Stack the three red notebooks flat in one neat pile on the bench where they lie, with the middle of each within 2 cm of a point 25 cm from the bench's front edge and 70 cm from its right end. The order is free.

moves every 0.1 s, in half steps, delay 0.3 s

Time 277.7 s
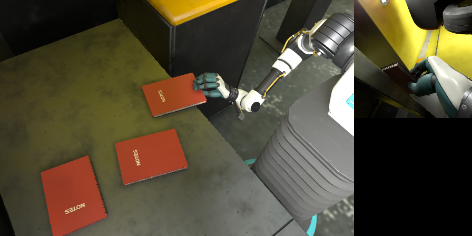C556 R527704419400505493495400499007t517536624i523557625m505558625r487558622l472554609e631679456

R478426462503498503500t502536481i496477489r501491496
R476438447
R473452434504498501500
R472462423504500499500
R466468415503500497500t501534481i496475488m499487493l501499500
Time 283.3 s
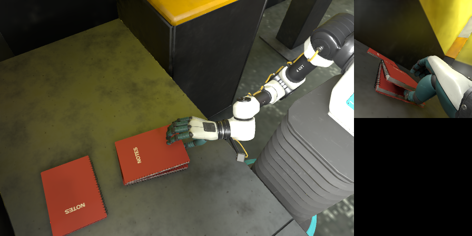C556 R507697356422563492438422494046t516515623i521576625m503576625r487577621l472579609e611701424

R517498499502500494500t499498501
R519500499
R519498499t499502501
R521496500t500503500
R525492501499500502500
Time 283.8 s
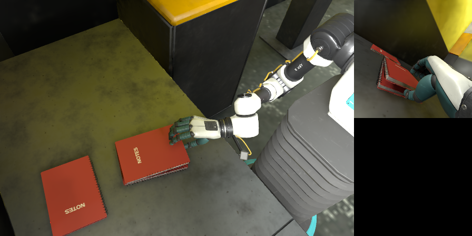C556 R510698356428569492432427493048t515513625i521576625m503576625r487577621l472579609e610700425

R529480500500500508500t500502499
R529468500499500512500
R525462501499500512500
R516466501499500512500
R509478498
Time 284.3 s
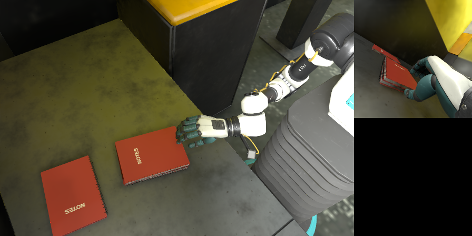C556 R516696357427568492433426493045t515517625i521576625m503576625r487577621l472579609e617700425

hold
hold
hold
hold
hold
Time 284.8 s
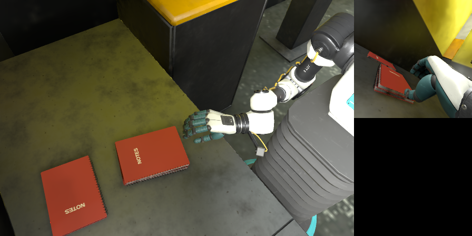C556 R519689357422562492439421494044t515517624i521576625m503576625r487577621l472579609e623700424

R499500496
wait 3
Rt505502501i500505500m501501500
Rt528516499i501522498m500513502r500504501
Rt549537486i503545489m500539500r499520501l497509499
Rt547556469i505553479m500558489r497543494l493523493
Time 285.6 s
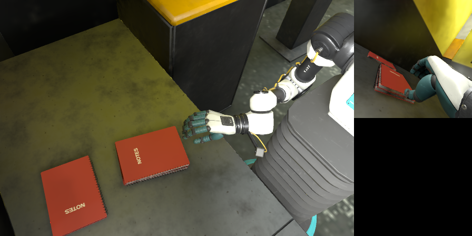C556 R519690357422562492439421494044t515517624i521576625m503576625r487577621l472579609e623700423

Rt520564457i504542475m501557476r496555480l490533485
Rt493552462m501536478r497542477l492531480
Rt484529480m500515488l496517487
Rt487511493i501503496m500505495r499508493l498508493
Rt493504499l499504495
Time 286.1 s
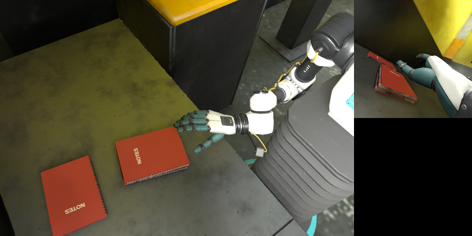C556 R519690357422562492439421494047t574574595i526634606m504636616r484621616l465602602e623700424

R491496495499498504500m500502498r500502498
R476496489499492512500t499501500m500501499l500500499
R450492479496482522500r500501499l500499501
R424488468493468531500t501500500l499502497
R409486461493458533500
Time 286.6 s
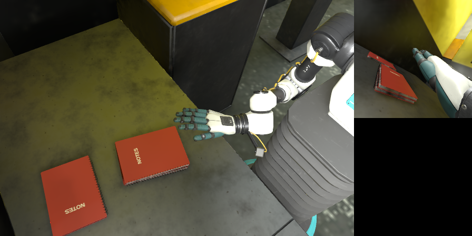C556 R519689357421561491439421494029t556604575i527643597m504653602r482644599l461621588e622700424

R407486461495450532500t501500500
R412486464499448525500t499500500
R423488470506448516500
R434494477509452507500t499500500
R441498481513456499500
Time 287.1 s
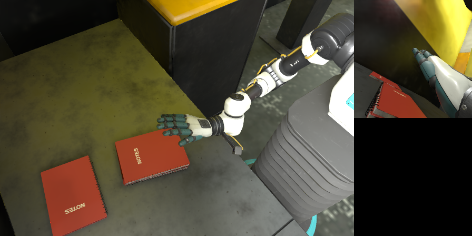C556 R499686348415539464464408484030t557603575i527643597m504653602r482645597l461620589e601697432

R452500486514466496500
R469498491510478495500e464490488
R483500495508488494500e490506476
R487498494506492493500
R487498496506492493500
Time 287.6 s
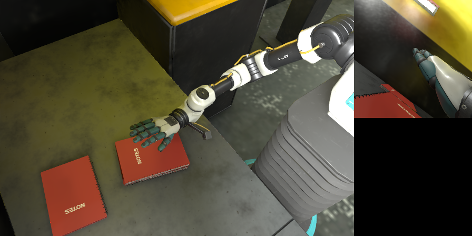C556 R483686342434539436480408465030t555604574i527643597m504653602r482645598l461620588e579689434

R485498496508492494500
R485500496508492494500
R476504491511490491500
R458516486519488478500
R442526479526488466500
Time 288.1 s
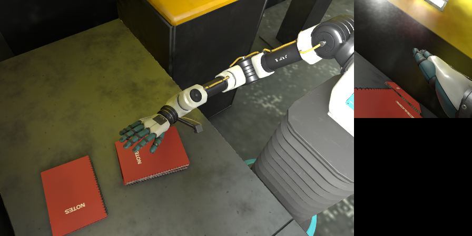C556 R478688341443547433478412457030t555604574i527643597m504653602r482645598l460620588e575689429

R434536469531498457500
R437540459530508454500
R443540450530518453500
R450538450531528451500
R459536453532536453500
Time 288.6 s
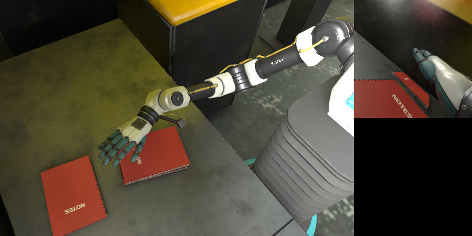C556 R466694337462569439465428440030t555604575i527643596m504653602r482645598l460621588e564687414

R467534462534538462500
R478524475529534473500
R487512488521526483500
R495504496513516491500
R501498498
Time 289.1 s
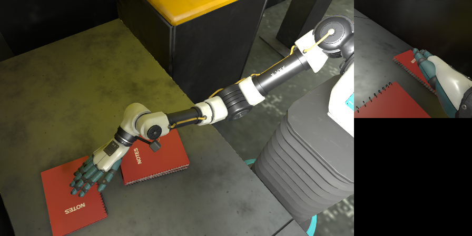C556 R454707326486594468427469440030t555604575i527643596m504653602r482645598l460621588e554677382

hold
Rl500499501
Rl500502497
hold
hold
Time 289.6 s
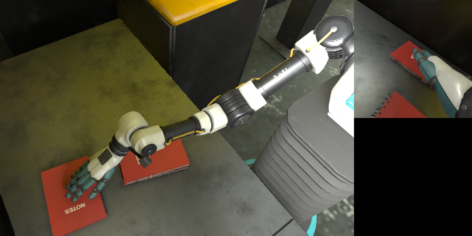C556 R453709325491597479417481447030t555604575i527643596m504653602r482645598l460620589e552672374

R504496501
R503494503
R503494503
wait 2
R502504499
R502514499
R504526499
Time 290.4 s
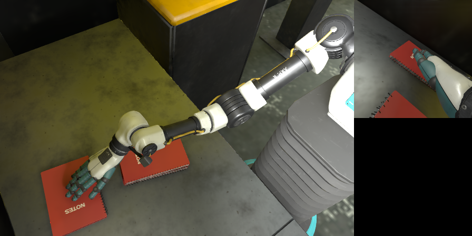C556 R453709325491597479417481447030t555604575i527643596m504653602r482645598l461621588e552673374

R504530499
R502530499
R502526501r499500500
R504524509502502499500r499499501l499502497
R502522523503506497500m499497503
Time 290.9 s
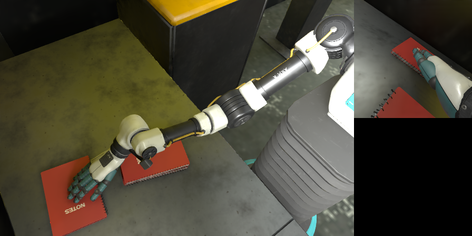C556 R453714325491597479417481447030t555604575i527643596m504654601r482646597l461621588e552673374

R494520548502514492500m499496505l498501498
R490518572502522492500i499499502m498496505r498496504
R489516590503528490500i499499502r498495506l498500498
R489516597501532490500m497495507l498500498
R486516598501532490500m497494507r497495506l498500498
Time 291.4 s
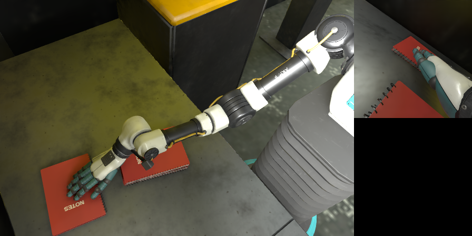C556 R451716329486597479416477450032t555604575i527644596m506657598r484648593l461623585e553675376

R486516598501532490500i499499501m496493508r497494507l497500498
R486516600501534490500m496492508r497493508l497500497
R486516598501534490500m496493508r497492508l498501496
R486518598501534490500m496492509r497492509l499500497
R489518597501534488500m495492508l501500501
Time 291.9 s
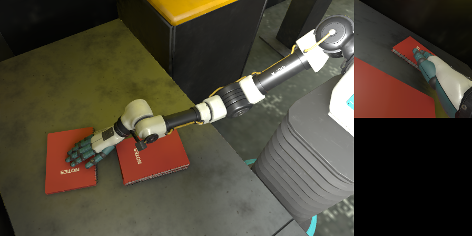C556 R446716352481597482407476472031t555604575i527643597m506656599r483648594l460623585e554680388

R507518585499534487500m495492509r496492508l501501500
R533518568499532487500m494492509r496491509l501500501
R563520547499532489500i501500500m494492509l501499502
R587520531499532489500m494491510
R600518520498534487500
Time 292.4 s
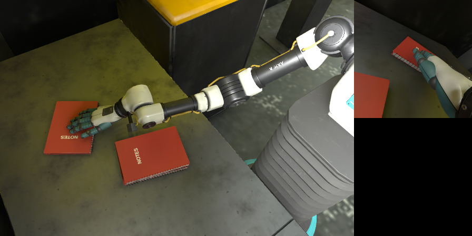C556 R442716375477596487403476497030t555604575i526643597m506655600r483647595l459624583e555681399

R603518517498534487500r499491510
R603520517497532489500m495491509r500491510
R602520515495530488500r501490511
R604520515495532488500m495491509r501489511
R604520515495532488500m495489511r501489512
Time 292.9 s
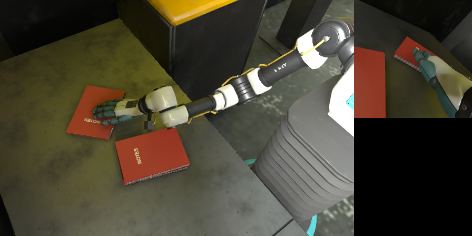C556 R461716383474596494406476523031t555604575i527643597m504655600r480646595l460623585e570692409

R604520515495532488500r501489512
R602520515493532488500r501488512
R602520515493532488500m494489511r501489511
R602520515493532488500
R602522515493532488500m493489511r500488512
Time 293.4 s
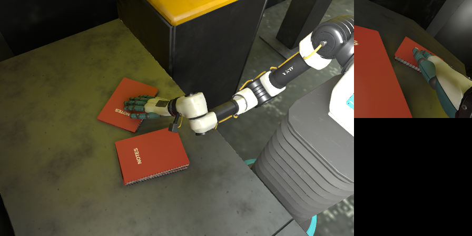C556 R485716388472596500414475545030t555604575i527643597m505654601r482646596l460623585e588700412

R598522514491532489500
R580520511491526489500m492488511r499487512
R560518507491520489500
R534512504489514488500m491488511
R518502501m491488511r499488512
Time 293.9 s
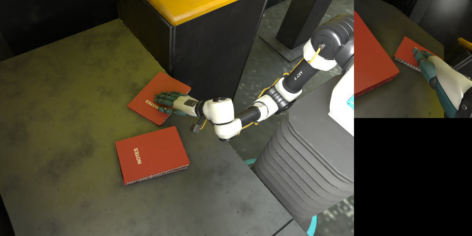C556 R509716392473596507428475564030t555604575i527643597m506654601r483646596l460623585e606704408

R509480498r499488512
R505458497m491489510
R505434497m495491507r500491508
R503418497m499499501r500499500
R503426497m506510492r501507494
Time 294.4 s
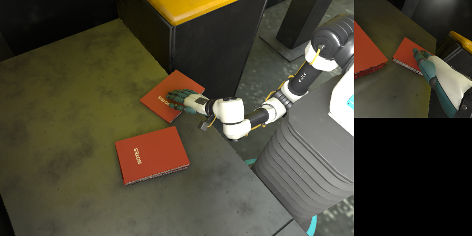C556 R517713394476597508433477570028t555604575i527643597m502649606r482641602l460623585e610705406

R501448496m507512490r501509492
R501474498r500509491
R501488498m502503496
hold
hold
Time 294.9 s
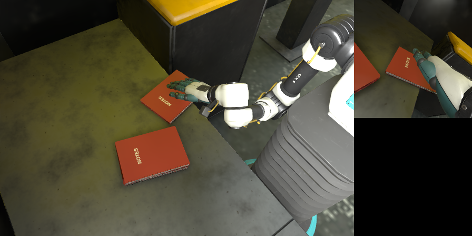C556 R517698393478597505433481572028t555604575i527643597m502650606r483639603l460623585e600704402

R502498499
hold
hold
R501498498
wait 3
Rt503498501i499499502m500500501
Rt519481512i498491510m500494507r501498502
Rt521453530i496482517m500478517r502489510l502497504
Rt499425544i495468523m500467520r503483515l506492510
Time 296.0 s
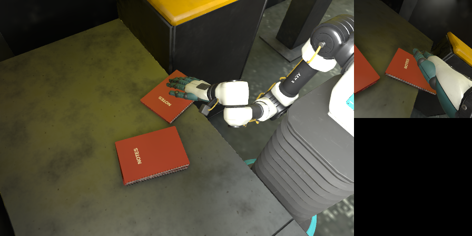C556 R517696393479598505433482572030t555604574i527643597m504653602r482645597l460623585e599704402

Rt456412538i496476515m500462514r504473519l509485514
Rt446431520i498482509m500475507r503476513l509485513
Rt460460503r502481508l506491507
Rt483482497l503495503
Rt490493498m500499500l501498501
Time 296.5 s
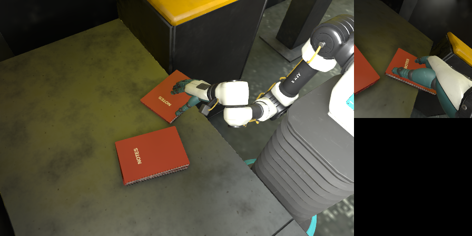C556 R517696393479598505433482572072t560529621i522613621m504619623r485626614l466615594e599704402

hold
R496498491499494502500t496511501i500484501m500488500r500487500l501492505
R489496480496486505500m500488500
R477492464493472510500t499514501i500488500m500489500r500489500
R464490444489456518500t500511500i500489500m500488500r500488500l500490503
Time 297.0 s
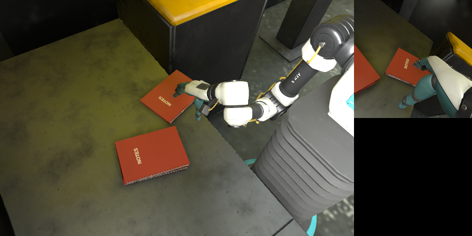C556 R517696393479598505433482572096t516488623i521606624m504607625r487607621l472604602e599704402

R459486426485444523500t500511500i500487500m500488500r500488500l500488502
R462482414483438529500t500511500i500488500m500488500r500488500l500487501
R470478410482436532500t500511500i500495500m500488500r500488500l500491499
R480478409482436534500t500510500i500495500m500495500r500495500l499498499
R492476412481438538500t500502500m500495500r500495500l500497500
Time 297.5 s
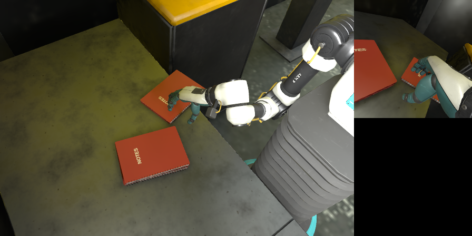C556 R510695382469595490417478551062t515507625i521582625m504586626r487586622l473587610e602704403

R503474416478440540500t500503500m500497500l500497500
R518474424475444543500t500503499i500498499
R529474435473448544500t501513498i500493499m500496499
R536478454471454544500t500501500i500501500m500499500
R539480474469462541500
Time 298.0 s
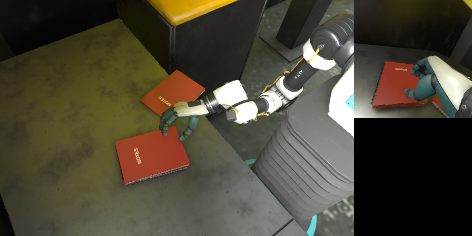C556 R505689358457579455411455507041t515518625i521573625m504575626r487575622l473577609e607703412

R540484493471470537500i500504501
R538488507474478534500
R538494521474486532500t500499500
R538496536472492532500
R540500555472496533500
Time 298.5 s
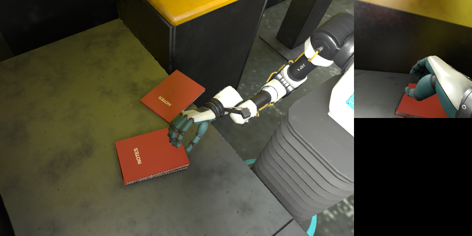C556 R513683347456547423434425492037t515521624i521573625m504573625r487574622l473576609e614700427

R539508580471504535500
R542514599471510535500
R543516612474516534500
R541520618479520531500
R539522617483522529500
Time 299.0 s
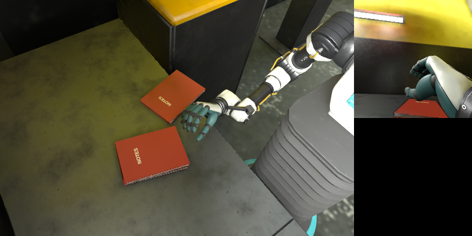C556 R523682359452513413459409509038t515521624i521574626m504573625r487574622l473576609e620692441

R537522617489524524500
R537522619493526523500
R537522619498528520500
R537524619503528520500
R531528617510528515500
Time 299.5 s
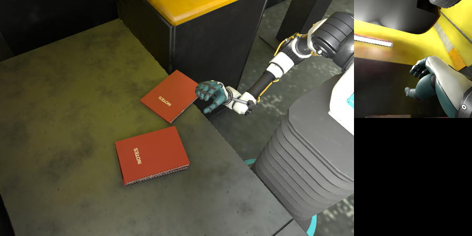C556 R533686391438484423488405529038t515521624i521574626m504573625r487574622l473576609e624682454

R521534614520528510500
R502544596529524500500
R476556568535520487500
R460560536535514479500
R463550512527508479500
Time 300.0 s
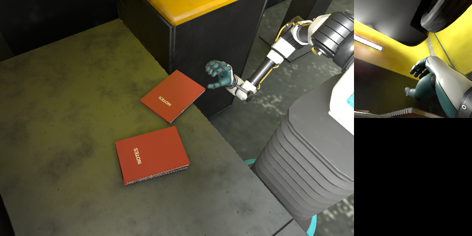C556 R541693423424478438509403523038t515521624i521574626m504573625r487574622l473576609e623671464

R473532501517504484500
R488512497
R497502497
R501498498501500498500
hold
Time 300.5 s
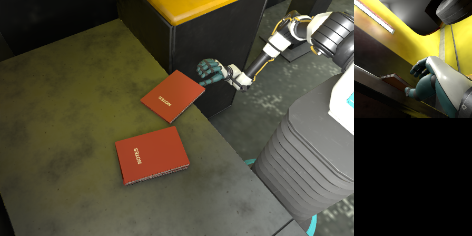C556 R533707433417503444497400498038t515521624i521574626m504573625r487574622l473576609e619668467

hold
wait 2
R497496495
hold
R497496495
hold
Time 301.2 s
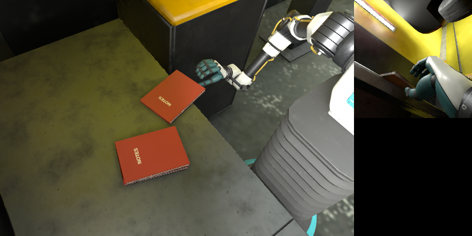C556 R533708433417505444496400497038t515521624i521574626m504573625r487574622l473576609e619668467

hold
hold
R491498495500504500500t500505500i500494500m500495500r500495500l500494500
R481498494500506500500
R467496491500510500500t500505500i500494500m500495500r500495500l500495500
R458496488500512500500t500504500i500495500m500495500r500495500l500496500
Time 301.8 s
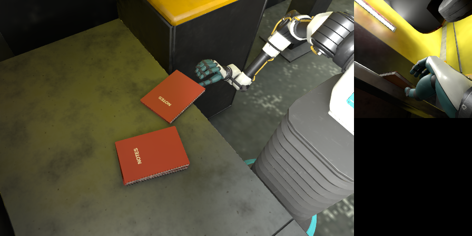C556 R532708433417505444496400497037t515521624i521573626m504573625r487574622l473575609e619668467

R459496484500510500500t500501500i500498500m500499500r500496500
R466498482t501510498i500493499m500497499
R473498484t500502500i500499500m500499500
R481498488t500508498i500495498m500497499
Rt499497501i500502500m500499500
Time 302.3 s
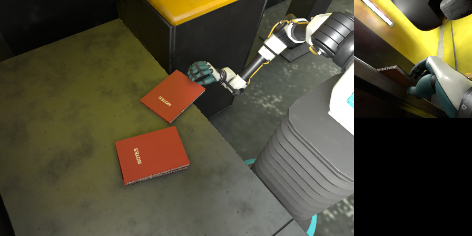C556 R523708431413505451496400498023t515527624i521565626m504566625r487566622l472567609e616671465

hold
Rm500501501
Rt500504500i500496500m500496500r500495500l500495500
Rm500495500
Rt500505500i500495500m500495500r500495500l500495500
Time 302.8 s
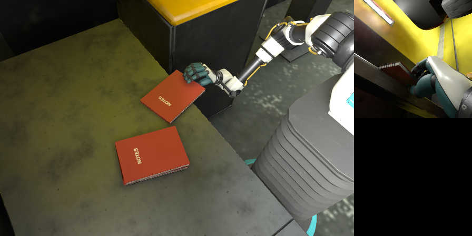C556 R520708429413505451496400498019t515530624i521563625m504564625r487565622l472567609e615673464

Rt500504500i500499500r500495500l500495500
Rt500501500m500499500r500494500l500494500
Rt502515494i500492497m500495497r500497499
Rt504530486i499484493m500491495r501494498
Rt505538479i499479491m501489495r501492497
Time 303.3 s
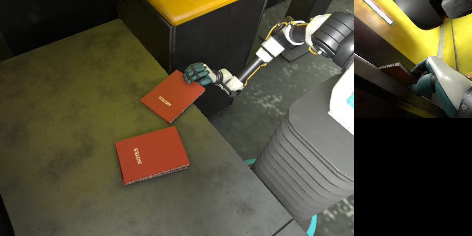C556 R520708429413505451496400498011t515534625i521560626m504560626r487559622l472560609e615673464

Rm501489495r501493497
Rr501492497
Rm500489495
Rr501493497
hold
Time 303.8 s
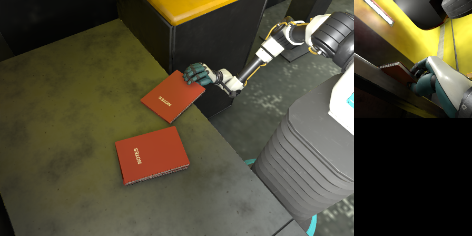C556 R520708429413505452496400498007t516537624i525558625m505559625r488558622l472556609e615673464

hold
R497484495
R493470494i494479490
R490446493
R488430490
R491422487499504502500e431402551
R496426484496510505500e423406536
R504442478494516507500
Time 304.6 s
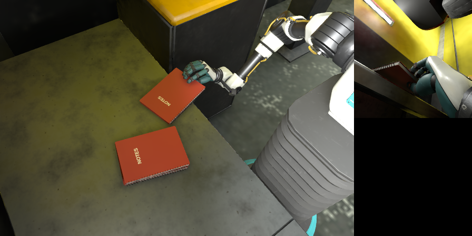C556 R519703429413505452495400498007t516536624i528556625m504558625r488559622l472556609e612666468

R513458470491522510500t506537480i491479489r501490496
R520476458486528513500
R522484444484532514500
R518482424484534512500t507535481i497477489m501488494l501498500
R509474409484534512500
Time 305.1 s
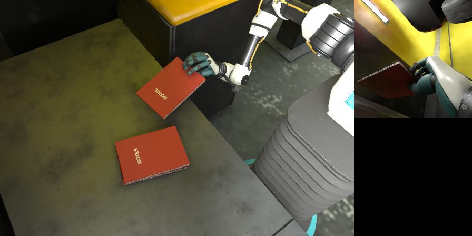C556 R519688425408502461498400500007t515536623i527557625m504559626r488561623l472556609e599648476

R496462399485530508500
R487450394486528506500
R478436396489524503500
R472430402494520500500
R466430409501512496500
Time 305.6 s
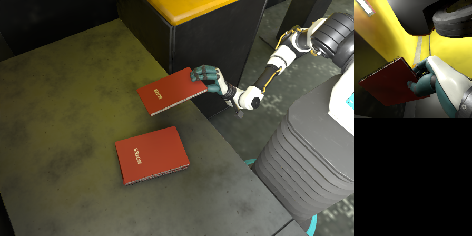C556 R522682407401490491509401513007t516538623i522560626m504559626r488558622l473555609e625682455

R460438416506504493500
R454458427515494490500t505534482i498475488l500501500
R450480436523486486500
R451504446524480480500
R451520453524478476500t504534482i502476489r500494497l500499500
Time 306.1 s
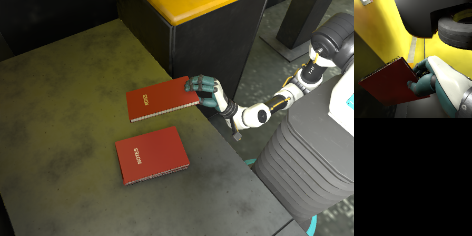C556 R515666384401492508509402515007t517538623i522560626m504559626r488558622l473554609e629701419

R459520455518482474500
R470510454512488474500i503477490r500498499l500499500
R483494451502492478500
R491482452497496482500t501533483i503476489l500501500
R497478460495496488500
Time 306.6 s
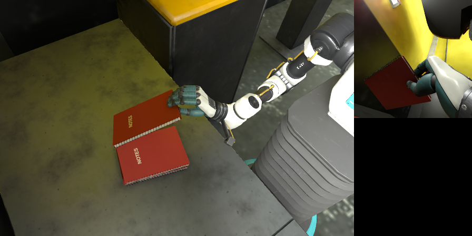C556 R502668370401511494489401496006t518538623i516560625m504557625r488554620l473554609e611699430

R500480471496496493500
R501484484497498497500
hold
hold
Rt500533483i503475488
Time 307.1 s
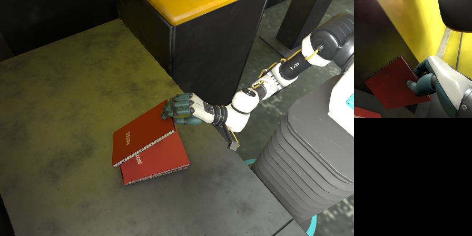C556 R500666360404526490474403496006t518538623i517560626m504557625r488555620l473555609e603699426

hold
R502496499499500504500
hold
R500502500499496502500t499533483r500498499
R497510503499492502500
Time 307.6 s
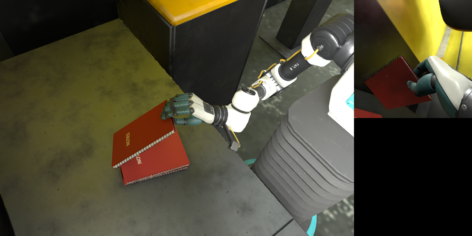C556 R499666359404527490474404497006t517538623i517560625m504557625r488555620l473555609e602699426

R496522507499490502500
R498530506500490500500
R506530500501494496500t499532483i502474488l500499500
R514528496500498494500
R521528492500500492500
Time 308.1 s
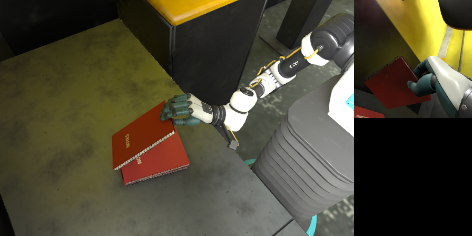C556 R499669360404526485475403496006t517538623i517560625m504558625r488555620l473555609e602698430

R524530490501500490500t498534483i498477489l500499499
R521532492501500488500
R519532493501500488500t500536481i498480490m500491495r500497499l501498499
R517534492501500488500
R517536492502500486500t501531486i501486494m500493497
